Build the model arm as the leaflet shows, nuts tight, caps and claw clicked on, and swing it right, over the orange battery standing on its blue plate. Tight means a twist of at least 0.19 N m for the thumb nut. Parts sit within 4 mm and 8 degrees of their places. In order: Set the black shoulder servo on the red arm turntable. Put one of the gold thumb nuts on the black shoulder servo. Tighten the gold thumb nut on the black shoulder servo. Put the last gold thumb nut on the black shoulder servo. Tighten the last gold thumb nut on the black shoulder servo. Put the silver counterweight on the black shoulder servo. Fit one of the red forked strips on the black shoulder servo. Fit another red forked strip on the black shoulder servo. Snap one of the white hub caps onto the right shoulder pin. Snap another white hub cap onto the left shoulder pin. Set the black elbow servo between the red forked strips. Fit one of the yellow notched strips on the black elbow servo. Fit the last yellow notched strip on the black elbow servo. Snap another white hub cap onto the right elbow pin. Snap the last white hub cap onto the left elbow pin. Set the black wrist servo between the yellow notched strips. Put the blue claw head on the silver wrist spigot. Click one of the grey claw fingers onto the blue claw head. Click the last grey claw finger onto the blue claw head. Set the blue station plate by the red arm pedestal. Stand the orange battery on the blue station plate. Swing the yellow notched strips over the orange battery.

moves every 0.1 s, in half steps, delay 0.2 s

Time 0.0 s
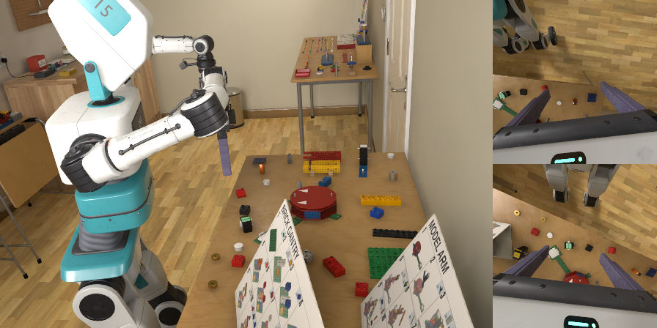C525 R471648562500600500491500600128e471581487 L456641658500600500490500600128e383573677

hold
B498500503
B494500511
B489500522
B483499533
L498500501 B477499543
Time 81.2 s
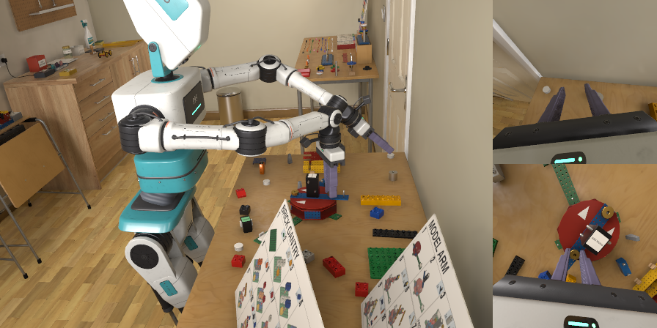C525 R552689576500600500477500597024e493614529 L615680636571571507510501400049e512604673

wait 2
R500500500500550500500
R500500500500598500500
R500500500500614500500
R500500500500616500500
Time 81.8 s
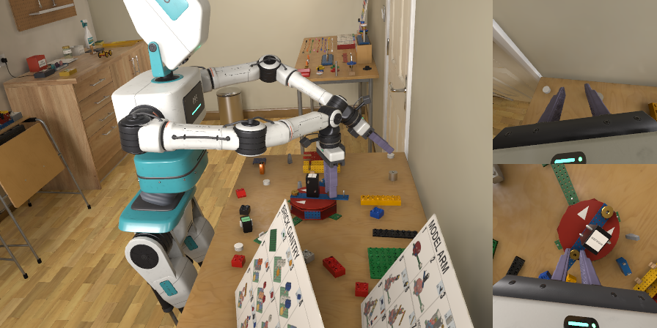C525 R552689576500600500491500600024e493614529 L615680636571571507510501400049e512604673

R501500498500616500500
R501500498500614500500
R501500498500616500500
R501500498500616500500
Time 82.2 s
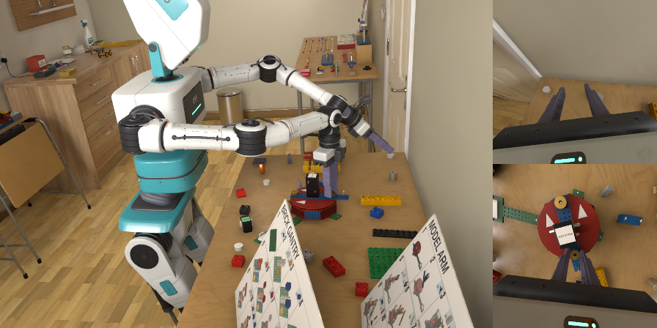C525 R552689576500600500571500571024e493615529 L615680636571571507510501400049e512604674

R501500498500616500500
R500500500502616501500
R500500500502616501500
R500500500500616500500
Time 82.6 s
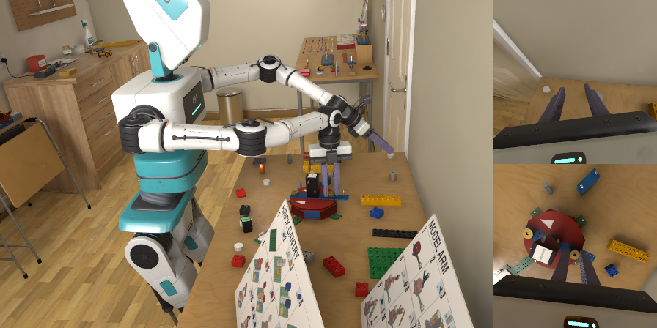C525 R552689576500600500599500490024e493615530 L615680636571571507510500400049e512604674

R500500500499614502500
R498500499500614500500
R498500499500616500500
R498500499502616501500
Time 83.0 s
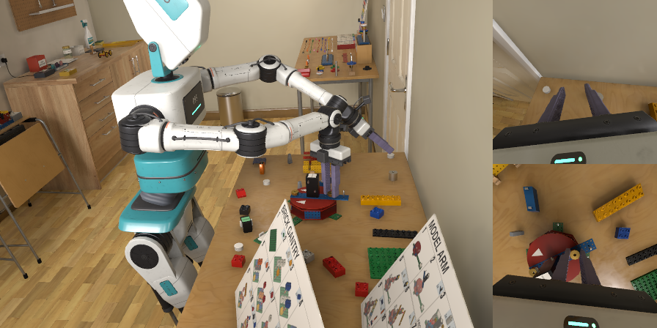C525 R552689576500600500555500417024e493615530 L615680636571571507510501400049e512604673

R500500500502616501500
R499500502502616501500
R499500502502616501500
R499500502502614501500e498512499
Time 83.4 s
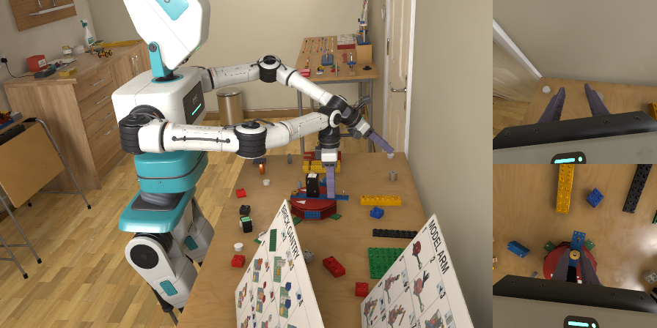C525 R552689575500600500470500405024e493616529 L615680636571571507510501400049e512604674

R499500502502614501500
R499500502502616501511
R499500502502616501500
R499500502502608501500
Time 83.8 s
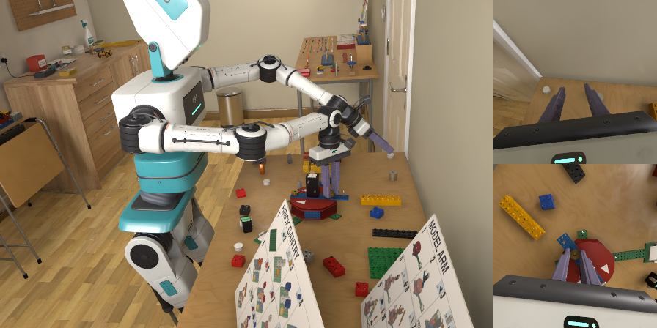C525 R552689575500600499407500463024e493617529 L615680636571571507510501400049e512604673

R500502500500566500500
R501500498500522500500
hold
R500500500
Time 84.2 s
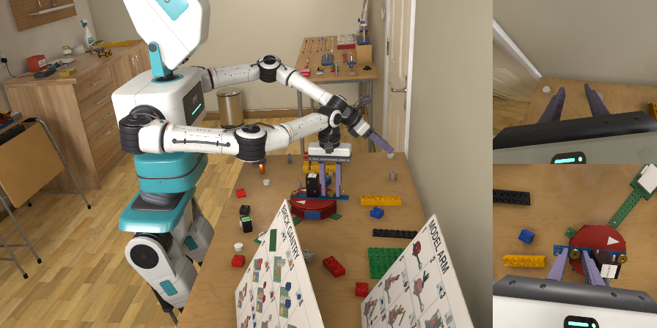C525 R552689576500600500406500534035e492618530 L615680636571571507510501400049e512604673

hold
hold
R500500500500452500500
R500500500500402500500
R500500500500386500500
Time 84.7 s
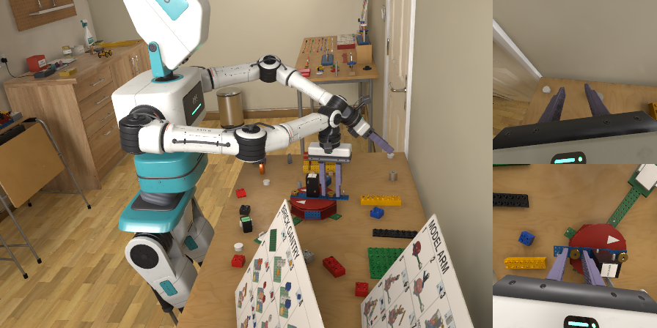C525 R552689576500600500406500535035e492618530 L615680636571571507510501400049e512604673

R500500500500384500500
R500500500501384498500
R500500500501384498500
R501500498500384500500
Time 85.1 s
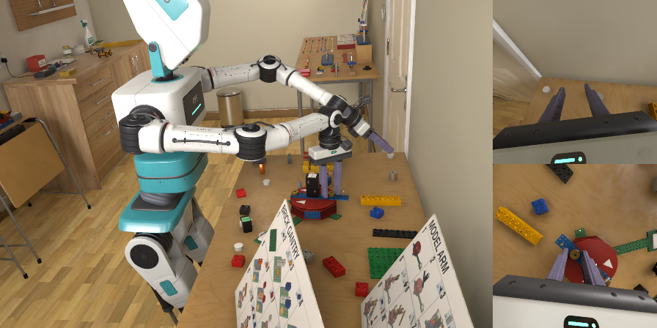C525 R552690576500600500410500457035e493617530 L615680636571571507510501400049e512604673

R501498498500386500500
R500500500500386500500
R500500500500384500500
R500500500501384498500
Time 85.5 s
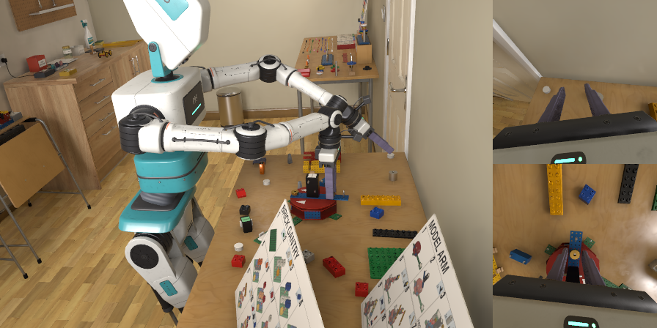C525 R552689576500600500477500403035e493617529 L615680636571571507510501400049e512604673

R500500500501384498500
R500500500500386500500
R500500500500386500500
R500500500500384500500
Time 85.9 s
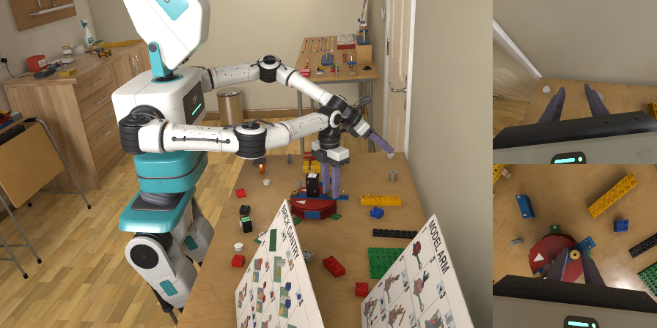C525 R552689575500600500561500421035e493616529 L615680636571571507510501400049e512604673

R501500498500384500500
R500500500500386500500
R500500500500386500500
R500500500500384500500
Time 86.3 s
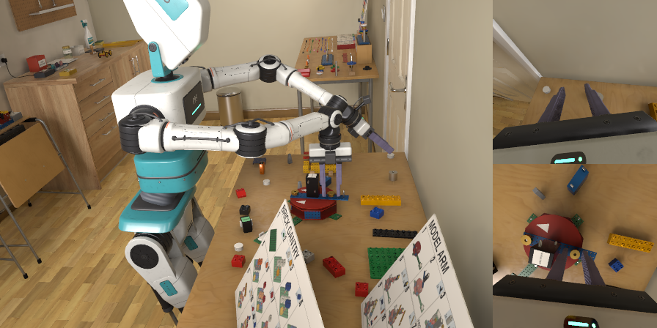C525 R552689575500600500600500497035e493615529 L615680636571571507510501400049e512604673

R500500500500384500500
R500500500500384500500
R500500500500384500465
R500500500500386500500
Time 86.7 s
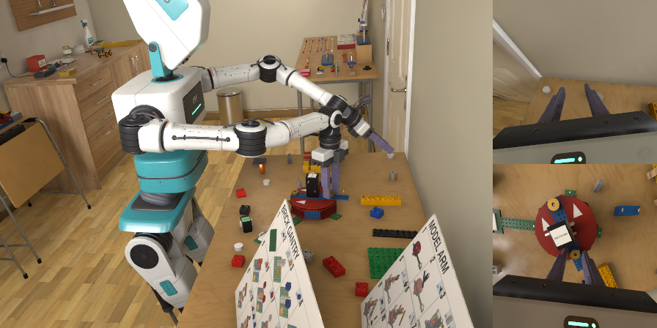C525 R552689575500600500566500575035e493615529 L615680636571571507510501400049e512604673

R500500500500394500500
R500500500500434500500
R500500500500478500500
hold
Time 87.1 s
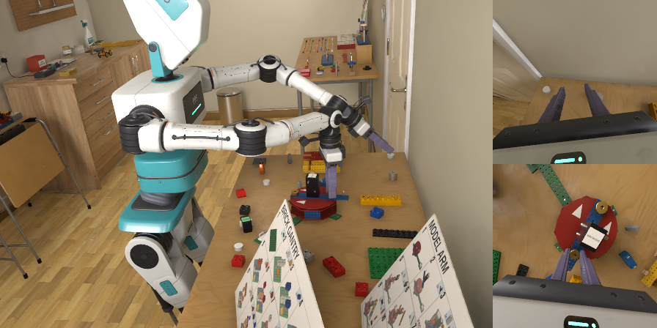C525 R552689575500600500486500599024e493615530 L615680636571571507510501400049e512604673

hold
R500500500500500500500
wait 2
R501500498500548500500
R501500498500598500500
R500500500500614500500
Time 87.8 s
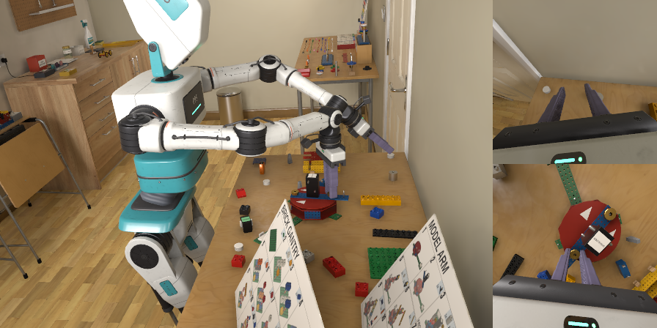C525 R552689575500600500476500597024e493615530 L615680636571571507510501400049e512604673

R500500500500616500500
R500500500500616500500
R500500500500616500500
R500500500500616500500
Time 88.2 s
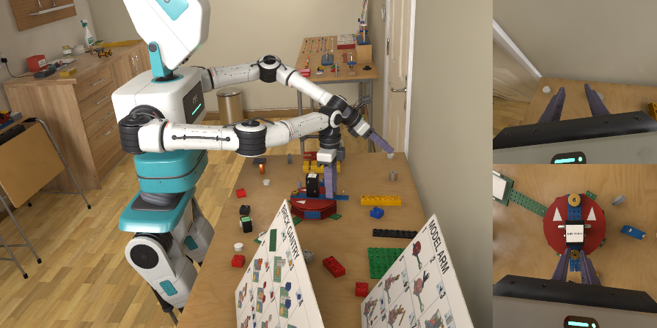C525 R552689575500600500554500584024e493615529 L615680636571571507510501400049e512604673

R500500500500616500500
R500500500499614502500
R500500500499614502500
R500500500500616500500
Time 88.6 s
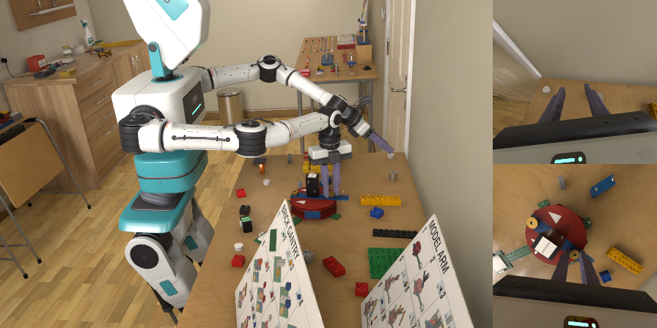C525 R552690575500600500599500511024e493615529 L615680636571571507510501400049e512604673

R500500500500616500500
R500500500500616500500
R500500500500616500500
R500500500500616500500
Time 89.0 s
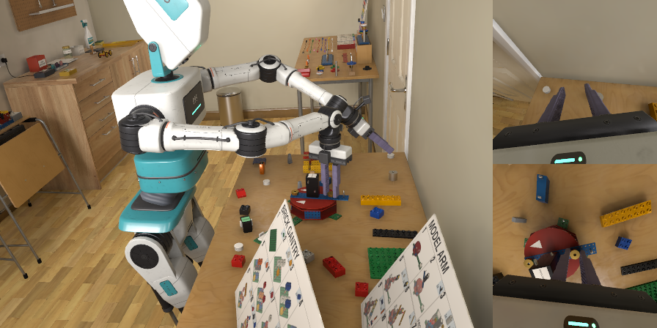C525 R552690575500600500572500430024e493615529 L615680636571571507510501400049e512604673

R500500500500614500500
R500500500500614500500
R500500500500616500500
R500500500500616500500
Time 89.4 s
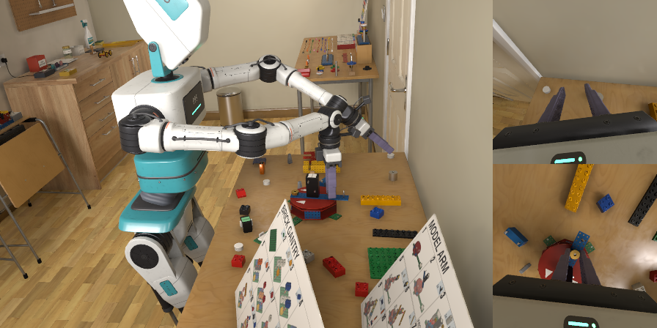C525 R552690575500600500492500400024e493616529 L615680636571571507510501400049e512604673

R501500498500616500500e498512499
R501500498500616500500
R501500498500616500511
R500500500500616500500 L500500500
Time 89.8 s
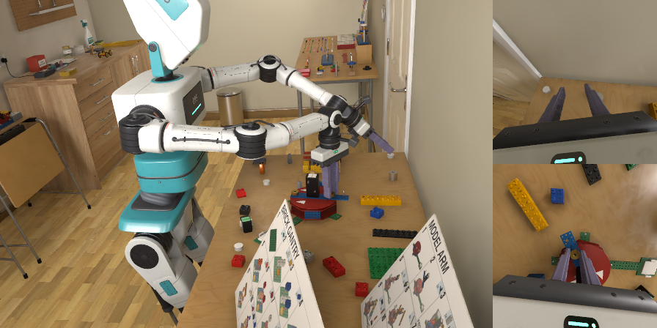C525 R552690575500600500417500444024e493617529 L615680636571571507510500400049e512604673

R500500500500606500500
R500500500500566500500
hold
hold
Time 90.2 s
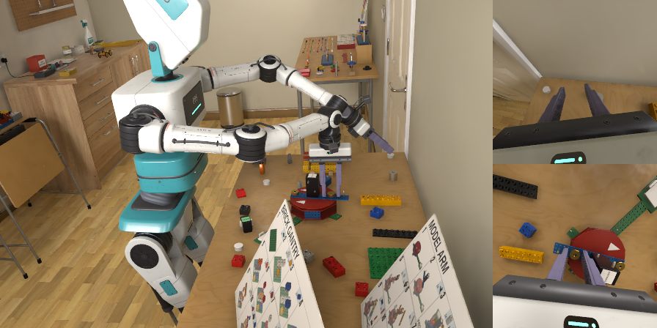C525 R552690575500600500403500526035e492618529 L615680636571571507510501400049e512604673

hold
hold
hold
R500500500500452500500
R500500500500402500500
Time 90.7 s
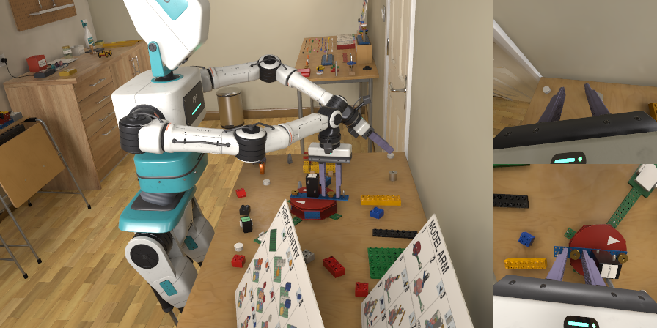C525 R552690575500600500406500535035e492618530 L615680636571571507510501400049e512604673

R500500500500386500500
R500500500500386500500
R500500500500384500500
R500500500500384500500
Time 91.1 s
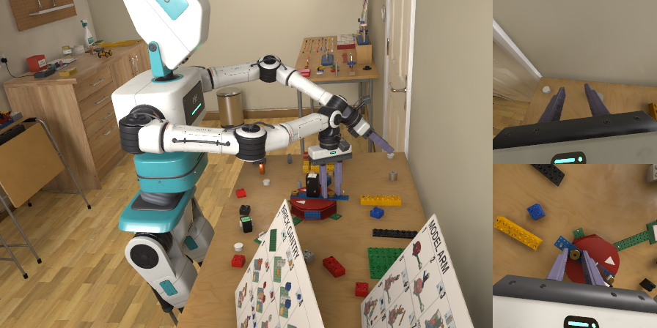C525 R552690575500600500406500467035e493618529 L615680636571571507510501400049e512604673

R500500500500384500500
R500500500502384501500
R500500500502386501500
R500500500500386500500
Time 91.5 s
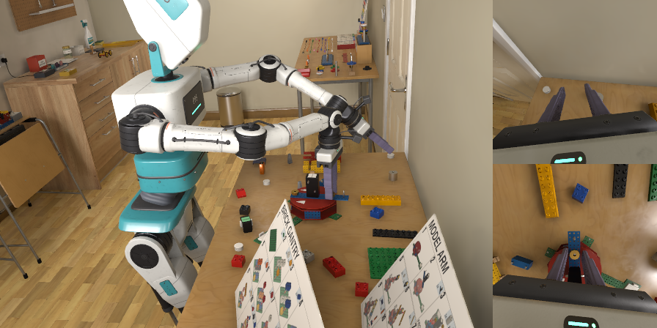C525 R552690575500600500466500406035e493617529 L615680636571571507510501400049e512604673

R500500500501384498500
R500500500501384498500
R500500500500386500500
R500500500500386500500
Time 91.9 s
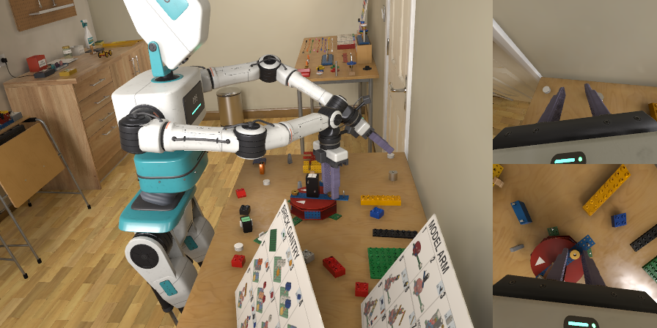C525 R552690575500600500552500414035e493616529 L615680636571571507510500400049e512604673

R500500500500384500500
R500500500500384500500
R500500500500386500500
R500500500500386500500
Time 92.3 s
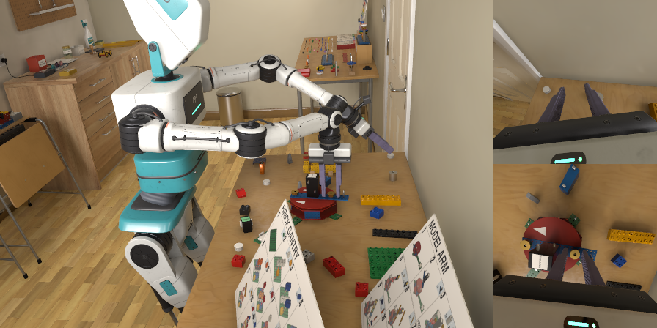C525 R552690575500600500599500486035e493616529 L615680636571571507510501400049e512604673

R500500500500384500500
R502500501500384500500
R500500500500386500500
R500500500500386500465
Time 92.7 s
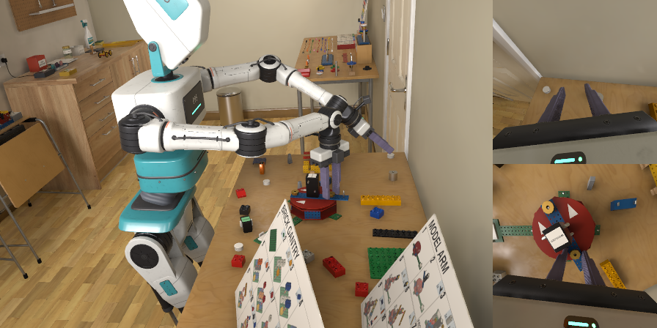C525 R552690575500600500574500568035e493615529 L615680636571571507510501400049e512604673

R500500500500384500500
R500500500500392500500
R500500500500434500500
R500500500500478500500
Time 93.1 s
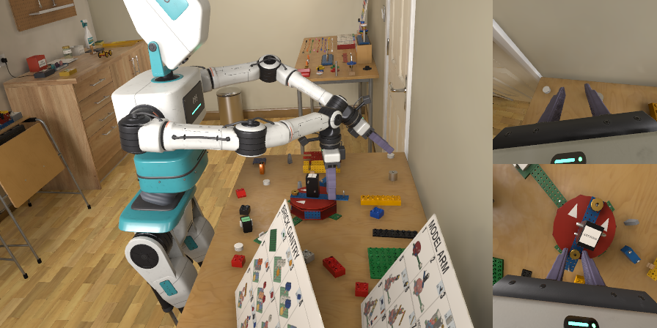C525 R552690575500600500495500600033e493615529 L615680636571571507510501400049e512604673

hold
hold
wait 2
R500500500500548500500
R500500500500598500500
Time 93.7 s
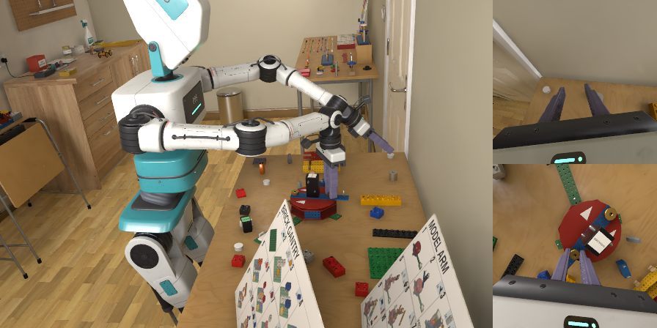C525 R552690575499600500476500597024e493615530 L615680636571571507510501400049e512604673

R500500500500614500500
R500500500500616500500
R500500500500616500500
R500500500500616500500
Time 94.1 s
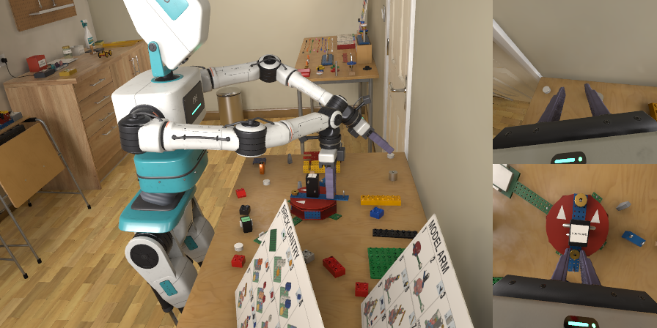C525 R552690575500600500544500590024e493615529 L615680636571571507510501400049e512604673

R500498500499616502500
R500498500499614502500
R500498500500614500500
R500498500500616500500
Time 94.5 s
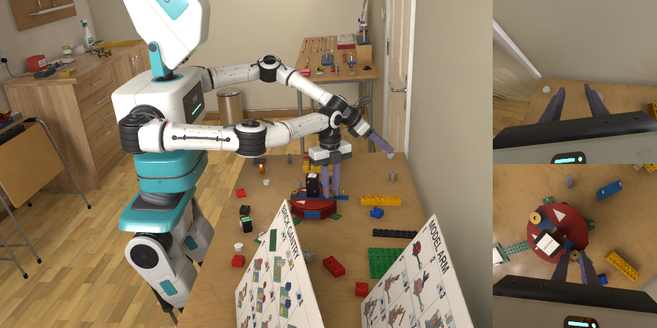C525 R552690575499600500598501522024e493615529 L615680636571571507510501400049e512604673

R500498500500616500500
R500498500499616502500
R500498500499616502500
R500498500500616500500
